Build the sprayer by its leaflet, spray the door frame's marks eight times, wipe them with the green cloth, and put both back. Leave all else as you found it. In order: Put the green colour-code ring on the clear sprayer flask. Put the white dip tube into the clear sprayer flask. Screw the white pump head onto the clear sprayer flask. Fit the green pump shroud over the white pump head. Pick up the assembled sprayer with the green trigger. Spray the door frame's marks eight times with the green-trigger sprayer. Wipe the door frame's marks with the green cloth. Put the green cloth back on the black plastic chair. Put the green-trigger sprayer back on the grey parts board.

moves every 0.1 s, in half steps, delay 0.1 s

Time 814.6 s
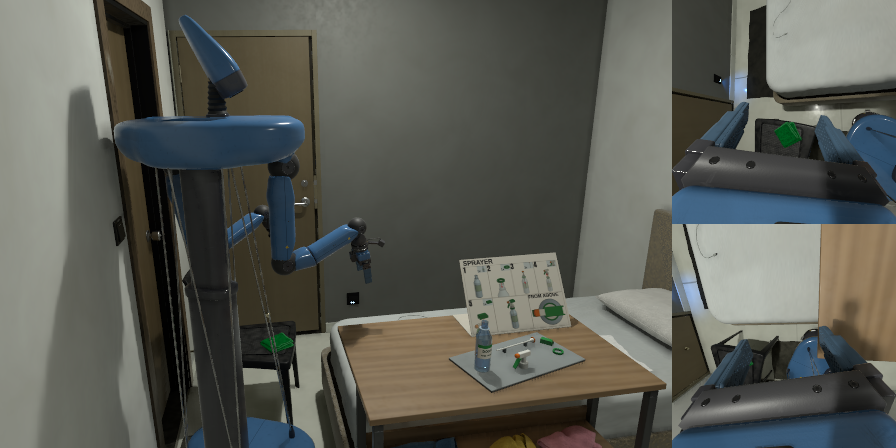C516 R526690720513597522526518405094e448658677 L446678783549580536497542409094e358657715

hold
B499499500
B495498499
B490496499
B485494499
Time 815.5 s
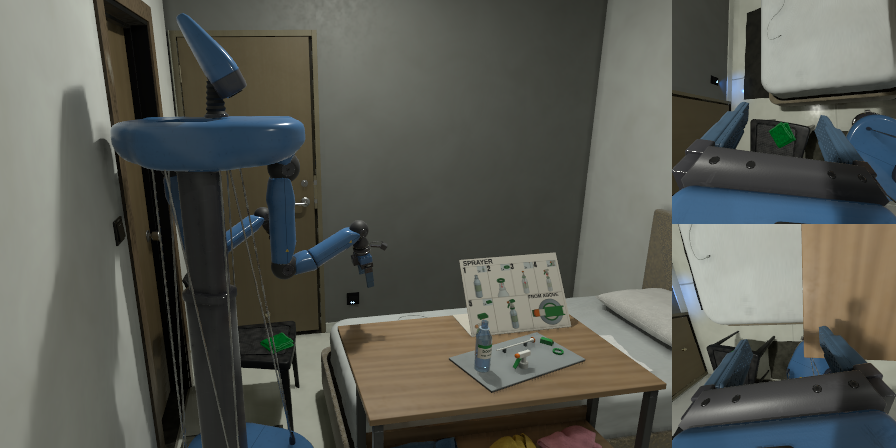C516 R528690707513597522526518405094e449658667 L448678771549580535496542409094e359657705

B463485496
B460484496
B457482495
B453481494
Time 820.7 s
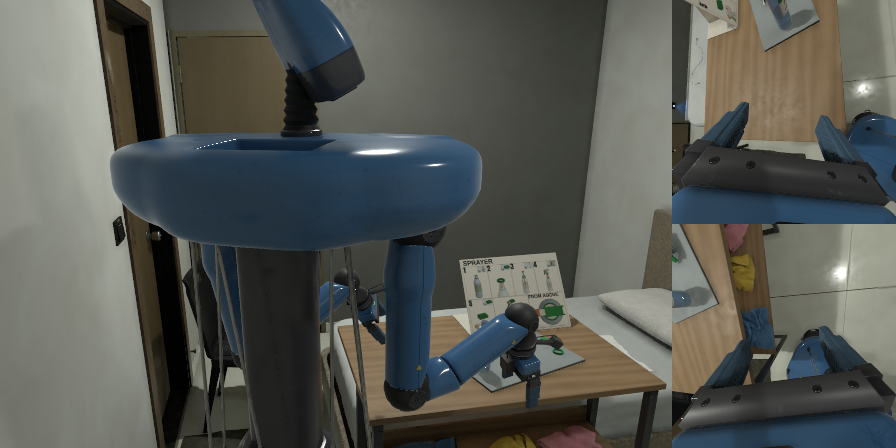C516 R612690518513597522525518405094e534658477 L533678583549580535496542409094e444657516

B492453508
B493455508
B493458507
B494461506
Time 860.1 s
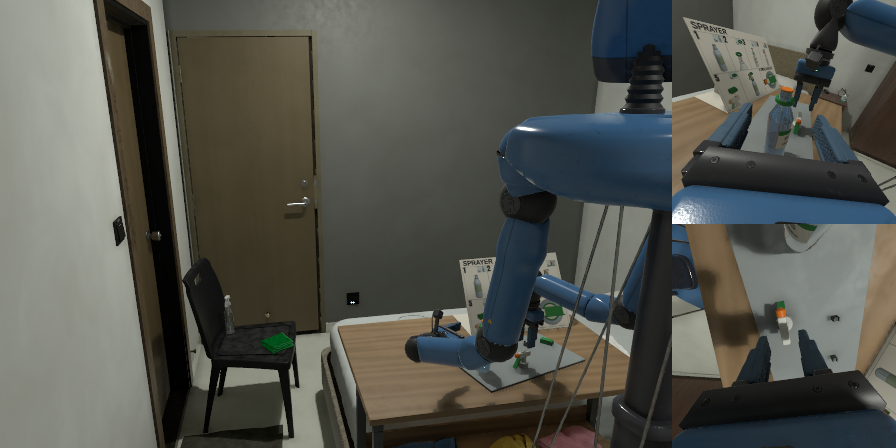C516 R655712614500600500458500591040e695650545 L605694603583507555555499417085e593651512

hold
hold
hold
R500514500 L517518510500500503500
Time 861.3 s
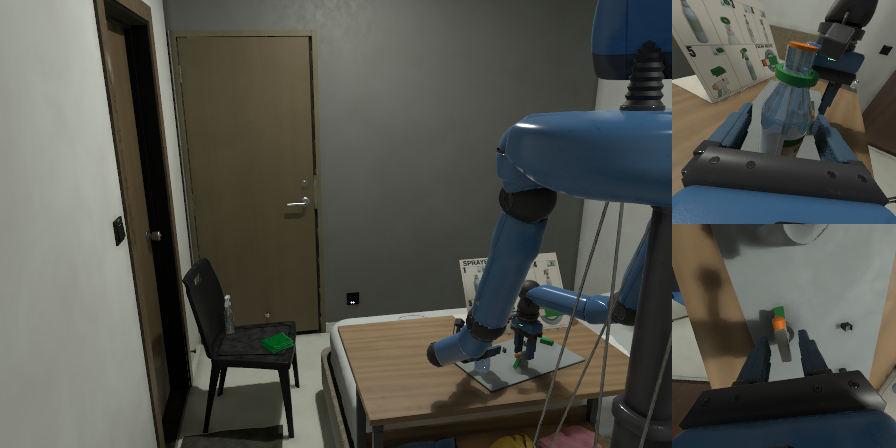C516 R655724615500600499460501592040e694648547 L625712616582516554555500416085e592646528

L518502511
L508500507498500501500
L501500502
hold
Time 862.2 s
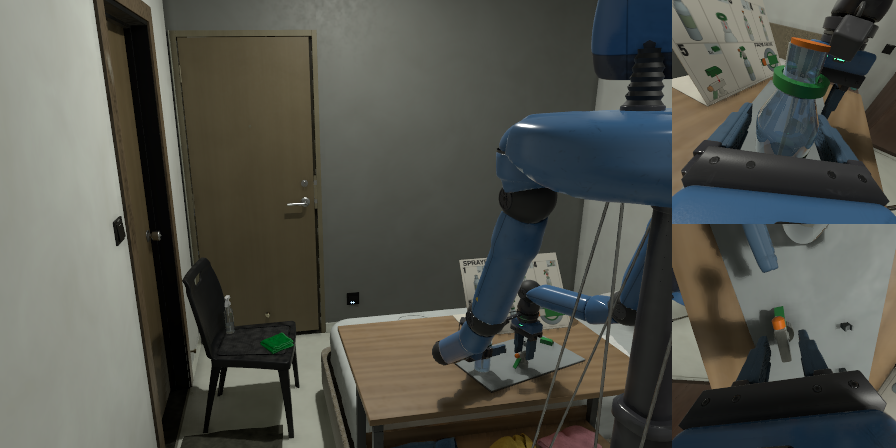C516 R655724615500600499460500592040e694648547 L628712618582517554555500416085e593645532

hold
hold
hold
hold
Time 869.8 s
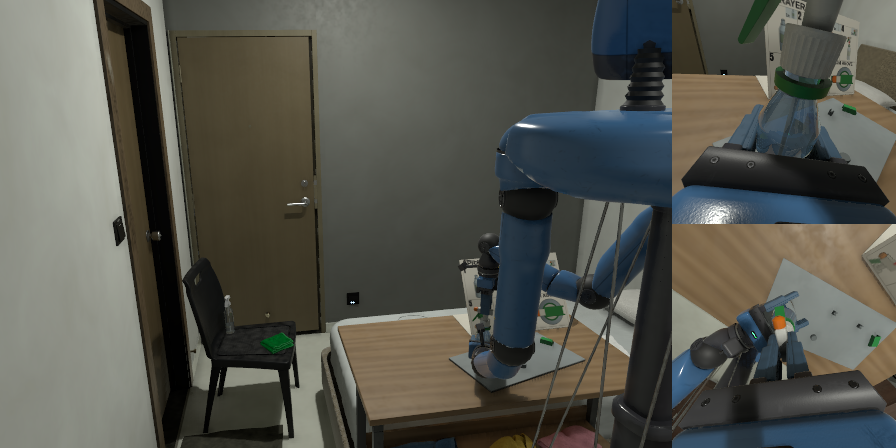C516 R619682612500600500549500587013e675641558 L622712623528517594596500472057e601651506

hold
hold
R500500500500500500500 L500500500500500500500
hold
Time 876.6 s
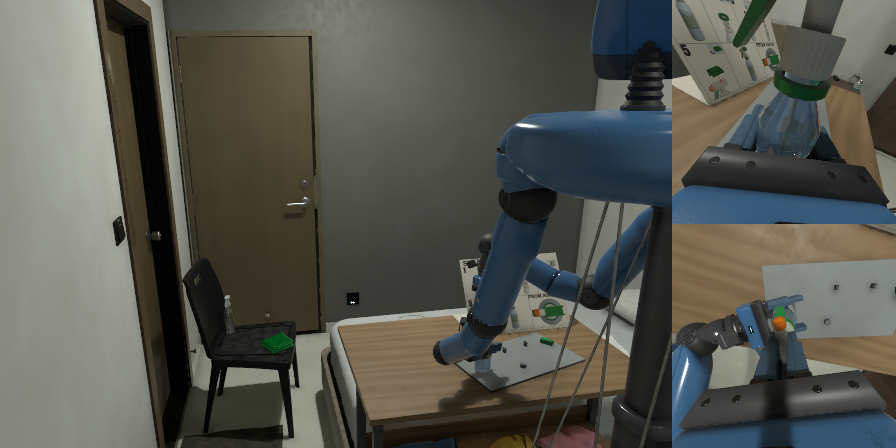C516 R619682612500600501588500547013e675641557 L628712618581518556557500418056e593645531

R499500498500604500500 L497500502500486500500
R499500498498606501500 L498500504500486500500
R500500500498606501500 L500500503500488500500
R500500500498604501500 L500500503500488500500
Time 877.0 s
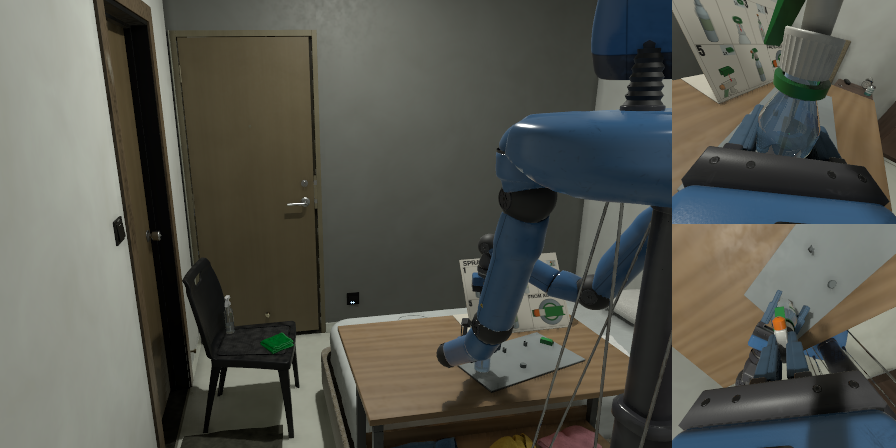C516 R619683612500600501595500470013e675641557 L627712619576518563564500423056e595647525

R500500500498604501500 L498500504500486500500
R499500498500606500500 L498500501502486499500
R499500498500606500500 L498500501502486499500
R500500500498604501500 L498500501500488500500
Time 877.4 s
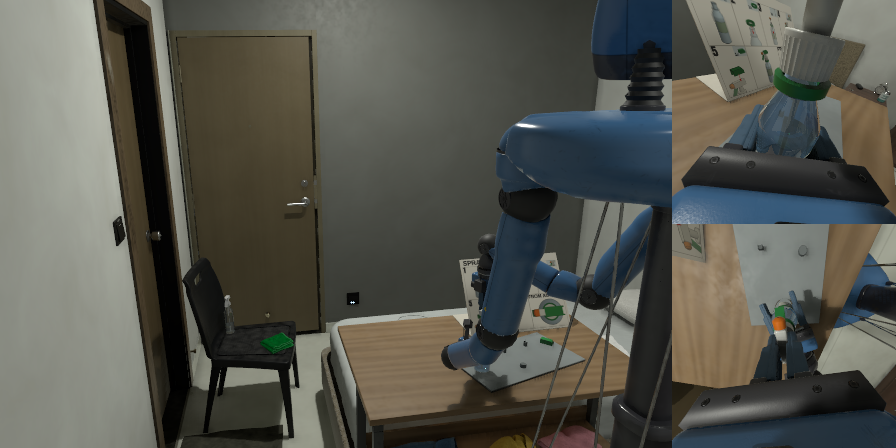C516 R619683612501600501554500416013e675641557 L627712620570517569570500429056e597649521

R500500500500606503500 L498500501500486500500
R500500500501606502500 L498500501500486500500
R498500501500606500500 L498500501500488500500
R498500501500606500500 L498500501500486500500
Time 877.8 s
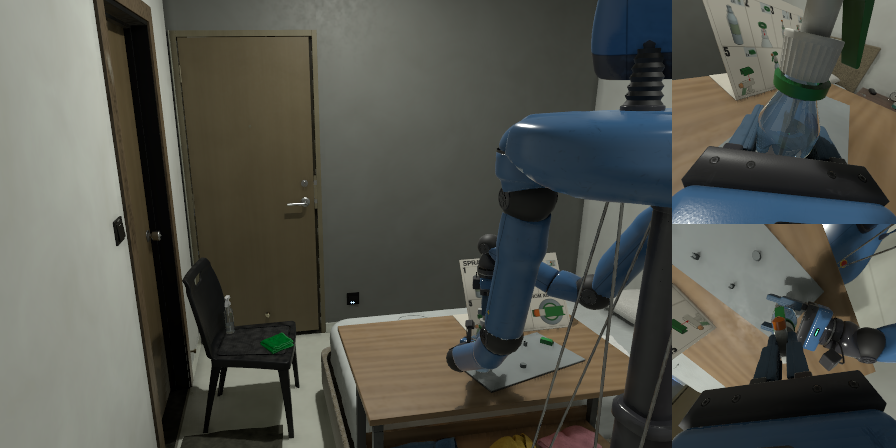C516 R619683612501600500468500405013e675641557 L626712621562518576577500437056e598649517

R500500500501606502500 L498500501501486502500
R500500500501606502500 L498500501501488502500
R498500501501606502500 L497500500501486502500
R498500501500604500500 L497500500501486502500
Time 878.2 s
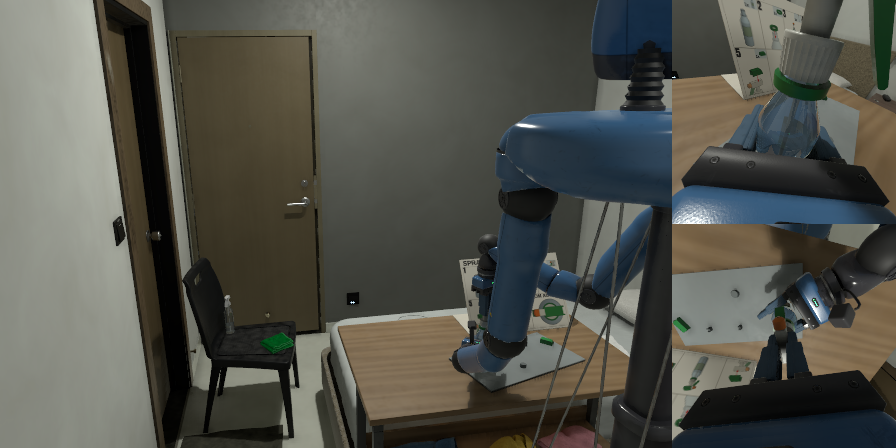C516 R619683612501600500409500458013e675641558 L625712622555517582583500444056e599650513

R498500501500604500500 L497500500501488502500
R498500501501606502500 L497500500501488502500
R500500500501606502500 L497500500501486502500
R500500500500606500500 L496500498501486502500
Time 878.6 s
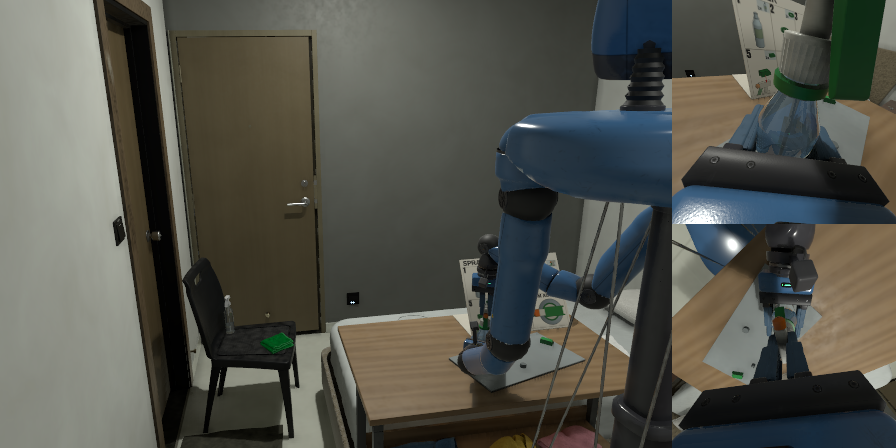C516 R619683612500600500407500536013e675641558 L624712622547517587588500452056e600650511

R500500500500606500500 L496500498501486502500
R500500500500606500500 L496500498501486502500
R500500500500606500500 L496500498501488502500
R500500500500606500500 L496500498503486500500
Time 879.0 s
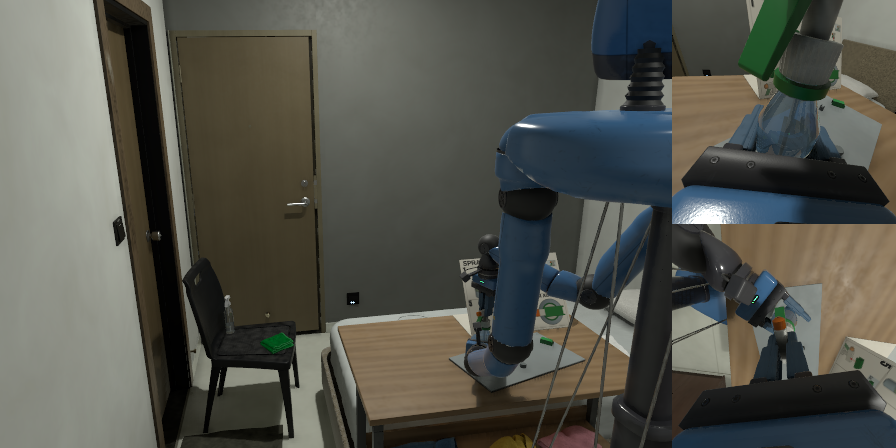C516 R619683612500600499452500588013e675641557 L624712622539518590592500460056e601651508

R500500500500606500500 L494500499501486502500
R498500501500596500500 L494500499500486500500
R498500501500580500500 L494500499500486500500
R498500501500564500500 L494500499501486502500
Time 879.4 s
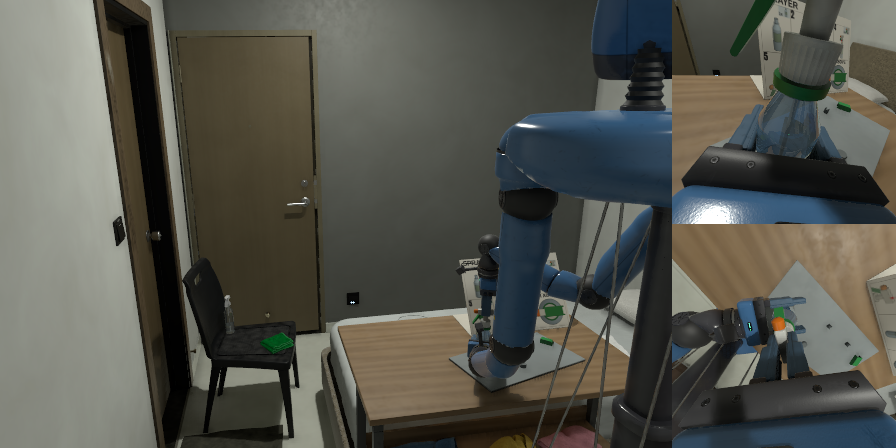C516 R619683612500600500530500595014e675641557 L623712623532517593595500467057e601651507

R498500501500550500500 L493500498
R498500501501532502500 L493500498501492502500
L496500498
hold
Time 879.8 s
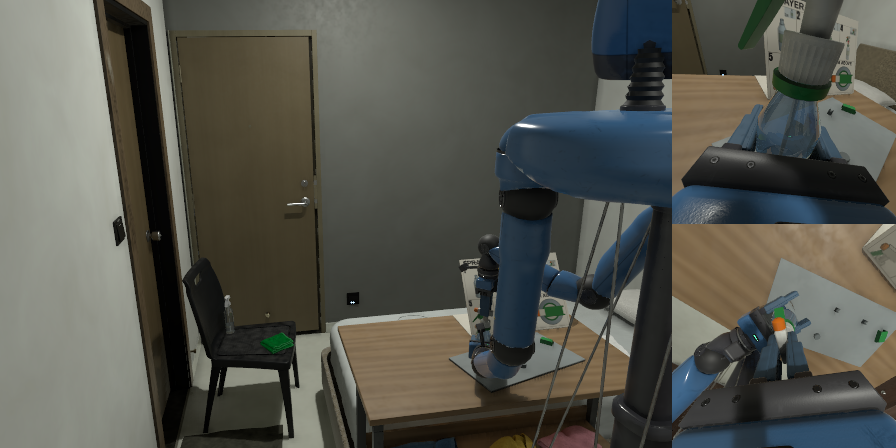C516 R619683612499600500556501583013e675641557 L623712623528517594596500472058e601651506

hold
L500500500500500500500
hold
R501500502500502500500
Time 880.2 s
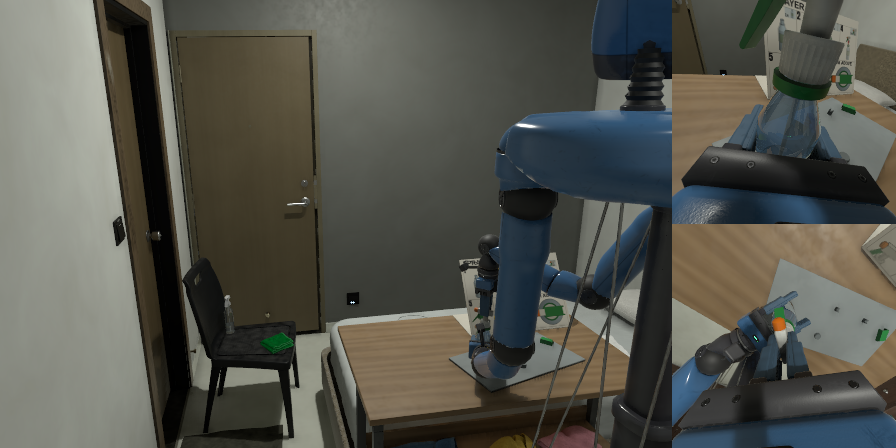C516 R619683612500600500557501582013e675641557 L623712623528517594596500471057e601651506

hold
L500500500500498500514
R500500500 L500500500500498500509
hold
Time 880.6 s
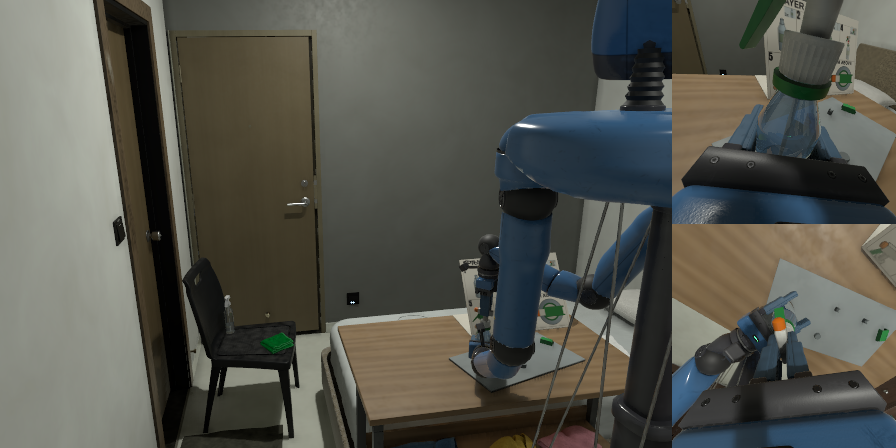C516 R619683612499600499557501582013e675641558 L623712623528518594596500471057e601651506

hold
hold
hold
hold
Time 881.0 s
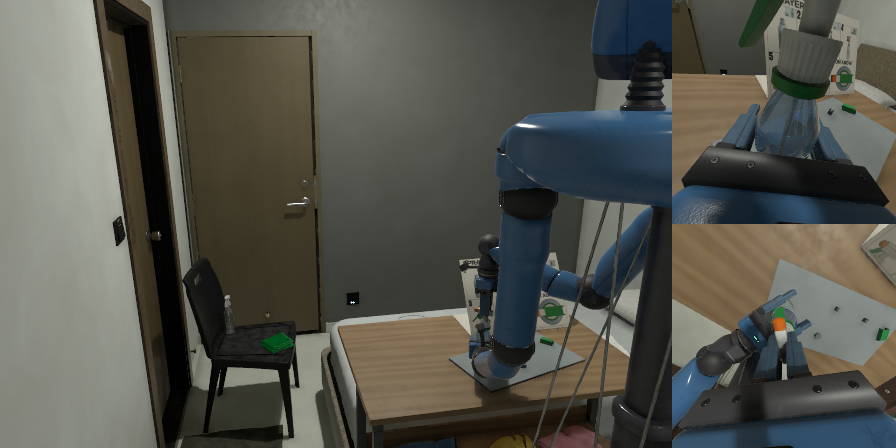C516 R619683612499600500557501582013e675641557 L623713623528518594596500472066e601651506

L503498500503512500500
L508496497503526500500
L512498493500536500500
L516500491498544501500
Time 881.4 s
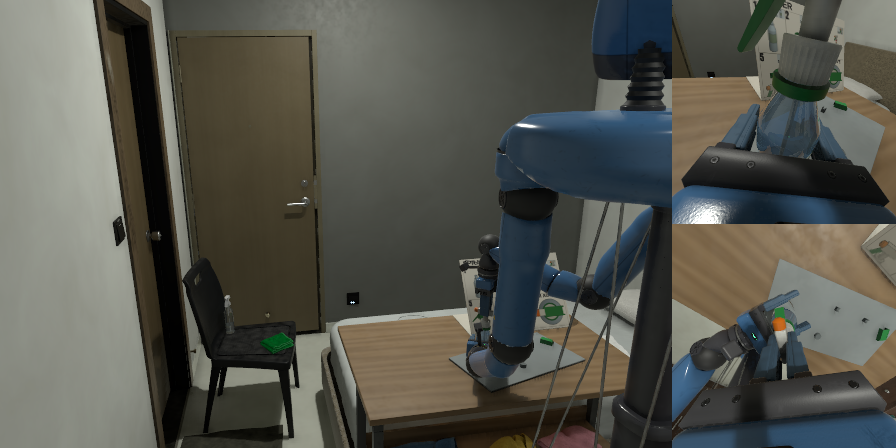C516 R619683612499600500557501582013e675641557 L623712622536516592593501463066e601651508

L516502491498548501500
L514502489500548500500
L514500489500548500500
L513500488498548501500
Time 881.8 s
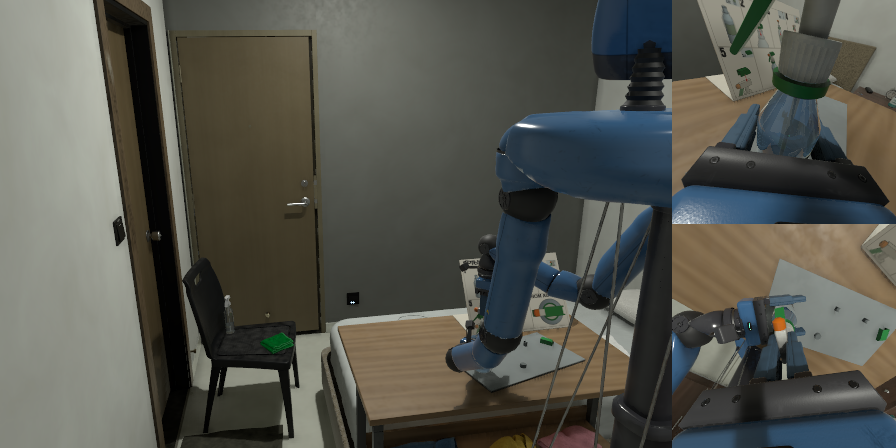C516 R619683612499600500557501582013e675641557 L627712620568517571572501431066e598649518

L510498490500538500500
L504498495500520500500
hold
hold
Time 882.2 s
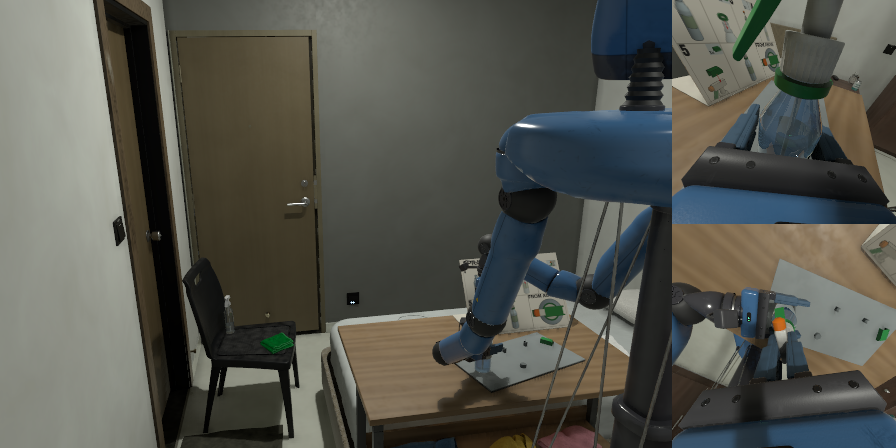C516 R619683612499600499557501582013e675641558 L628712618582517555555500417066e593645531

hold
hold
L501500502500500500484
hold
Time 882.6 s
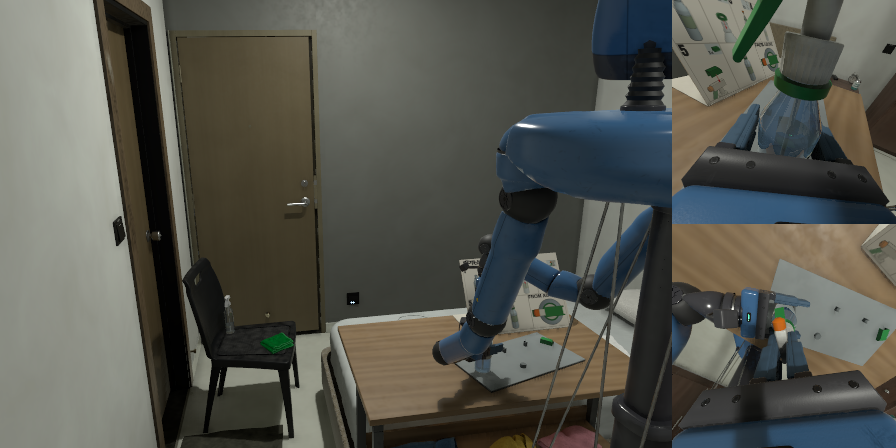C516 R619683612499600500557501582013e675641557 L628712618582517554555500416066e593645532

hold
hold
hold
hold
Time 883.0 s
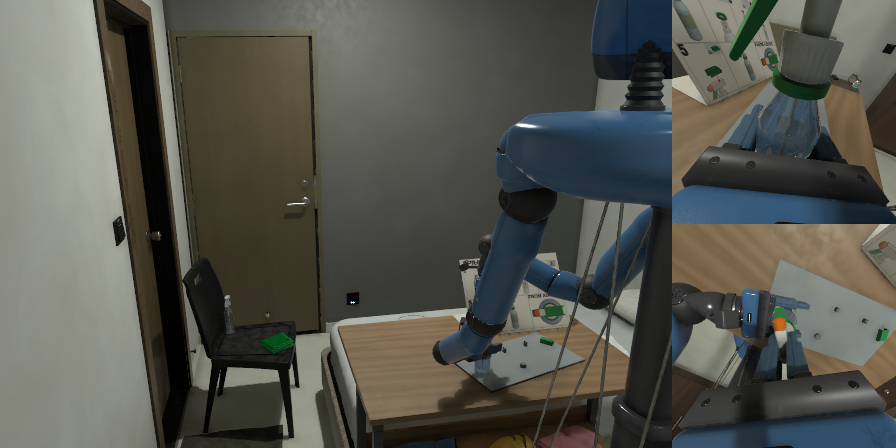C516 R619683612499600500557501582013e675641557 L629713618582518554555500416058e593645532

hold
L497498502500490500490
L493498508500476500500
L493498510502466499500
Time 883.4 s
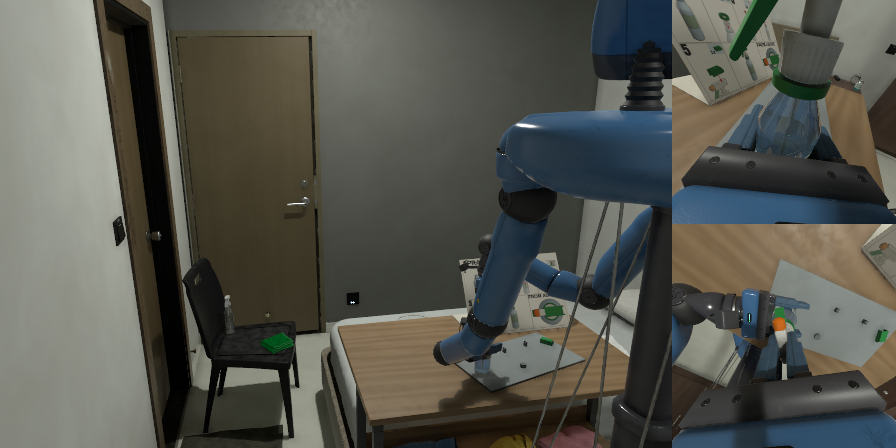C516 R619683612499600500556501583013e675641557 L628713618580518557558500418058e594646530

L490498510502464499500
L492498506500470500500
R500500500500504500500 L494498505500480500500
R500500500 L495498504500486500500
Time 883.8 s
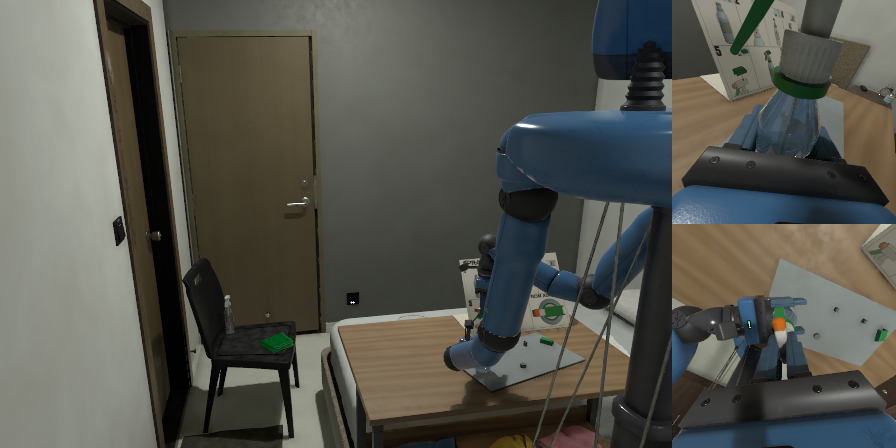C516 R619683612500600500556500583013e675641557 L627712620567517573574500432057e597649519

L495500504500488500500
L495500504500486500500
L495498504500484500500
R502498499500500500500 L502498499500502500500
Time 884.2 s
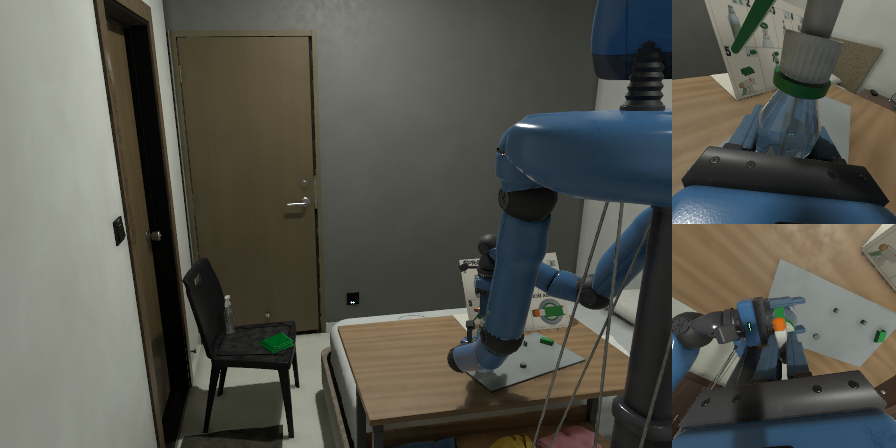C516 R619683612500600500555500583013e675641557 L626713621561517577578500438057e598650516

hold
hold
R500500500
hold
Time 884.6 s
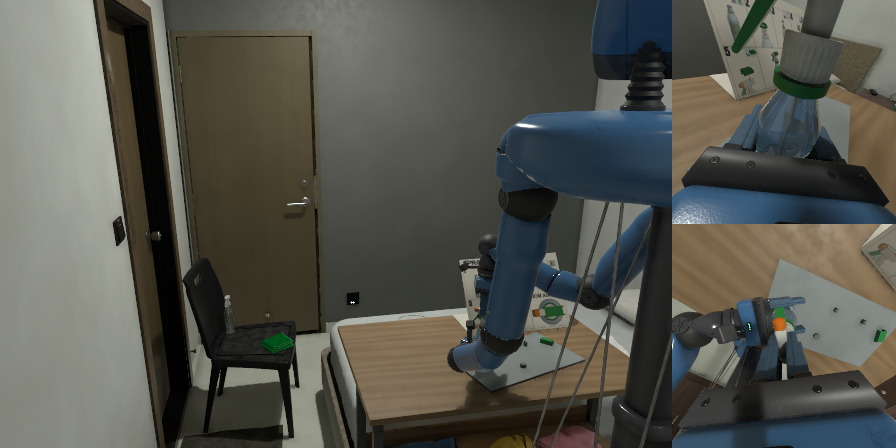C516 R619683612500600500556500583013e675641557 L626712621563517576577500436056e598650516

L500500500500498500500
L497500502500488500500
L494498505500476500500
L488498507500466500500
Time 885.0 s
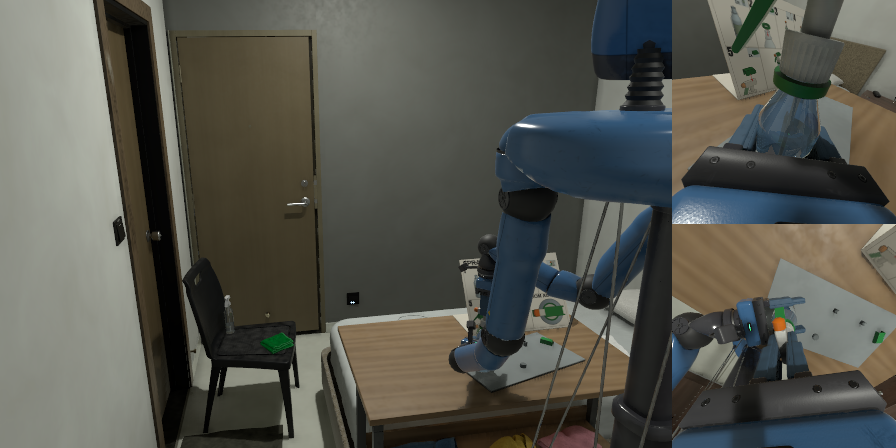C516 R619683612500600500554500584013e675641557 L626713621561517578579500438056e599650516

L486498508501462502500
L486500505500462500500
L487498502500466500500
R500500500 L488498501500472500500
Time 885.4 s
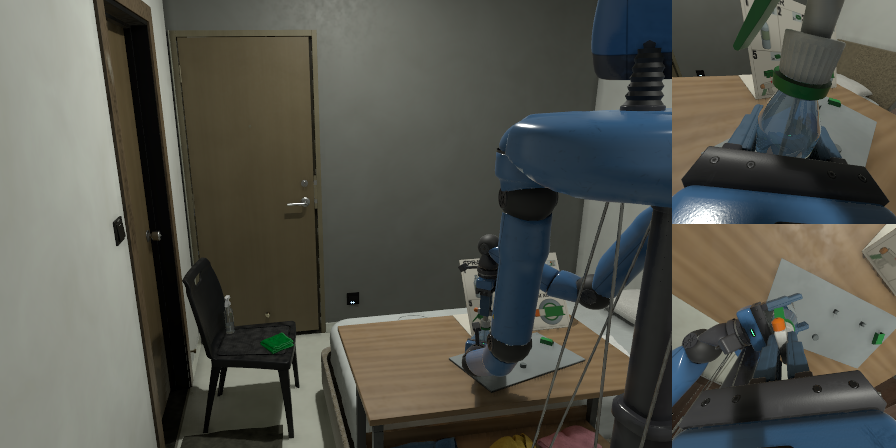C516 R619683612500600500553500585014e675641557 L624712622543517589590500457058e600650509

L491498502500478500500
L493498500500486500500
hold
L497498500
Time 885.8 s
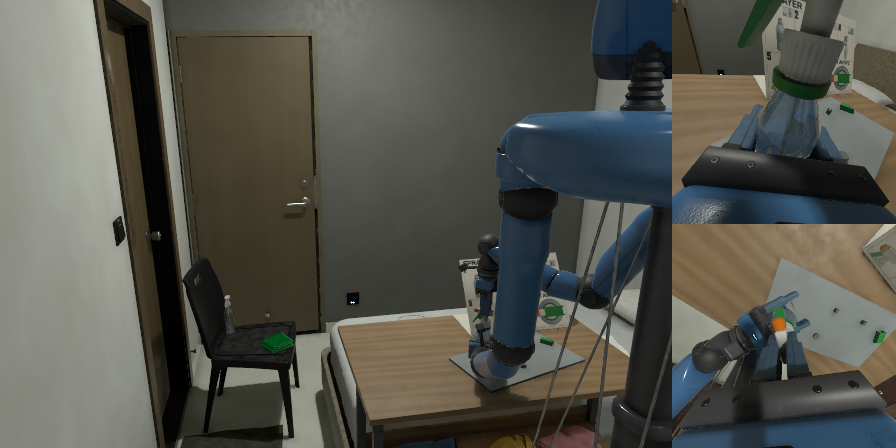C516 R619683612500600499554500584013e675641558 L623713623530517594595500470058e601651507

hold
R500498500501504502523
hold
L497498500500496500500
